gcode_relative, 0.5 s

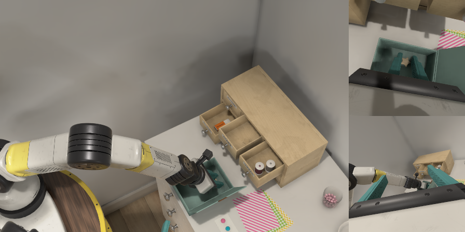R 451 -337 1242, 62 77 -18, 69 -64 -34, 110. L 679 -82 821, 53 0 -85, 1 -100 0, 26. Camera 304 -673 2350, 20 49 -85, 89 -46 -5

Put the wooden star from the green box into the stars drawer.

T2 G91 G1 X-9.4 Y0.7 Z37.6 A0.0 B0.0 C0.0 S18.2
